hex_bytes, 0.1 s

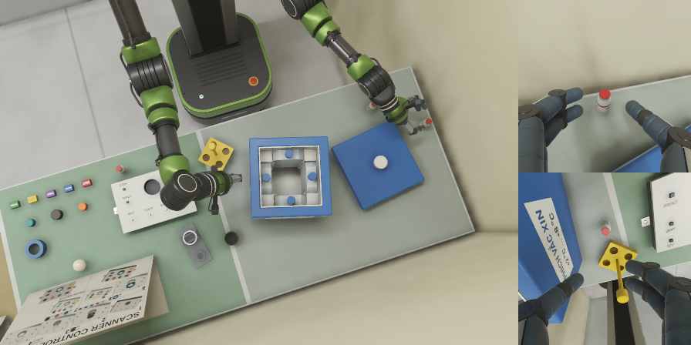R -104 1147 157, 2 96 26, -100 4 -5, 49, tips 0 -34 146, 12 32 147, -12 33 146. L 541 1259 371, 84 54 -2, -3 0 -100, 50, tips 0 34 145, 12 -33 147, -12 -33 147. Base. Camera 1350, 1 99 15, 100 -1 0

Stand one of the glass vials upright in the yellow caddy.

85F7E88E57F382582A9BA80080080080080080080080080080080080080080080099B800800800800800800800800800800800800
